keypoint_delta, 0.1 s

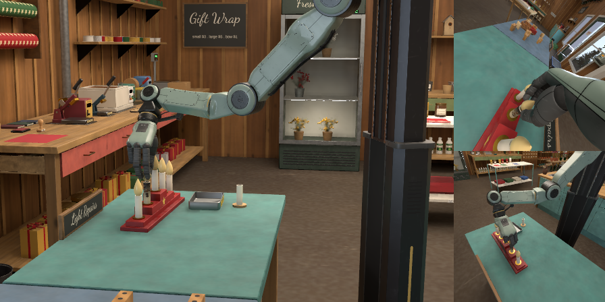R -256 407 1973, 0 100 0, -24 0 -97, 21, tips 20 35 149, 31 75 150, 8 76 150, -14 51 68. Camera 567, 0 17 99, 100 0 0

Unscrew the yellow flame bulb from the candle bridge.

R501501500514500499485500502t501498500i500502500m500502500r500500500
